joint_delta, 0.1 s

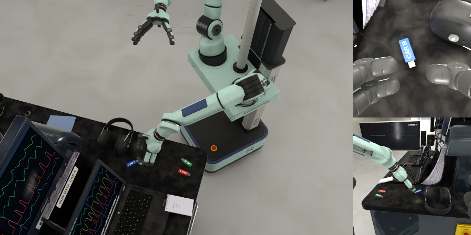R joints -7 -20 -11 139 71 55 -45, 455 -113 1313, 60 80 -7, 79 -60 -9, 152, tips 0 -92 177, 15 90 178, -15 90 178. L joints 15 27 17 99 147 -30 -76, 738 271 1040, 56 -12 -82, -29 -96 -6, 35, tips 0 29 159, 15 -28 160, -15 -28 160. Torso joints 501. Camera 879 942 2546, -23 -44 -87, -88 47 -1

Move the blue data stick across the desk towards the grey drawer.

R500500499500500501499500 L496544499456481494509500t500501500i500501500m500501500
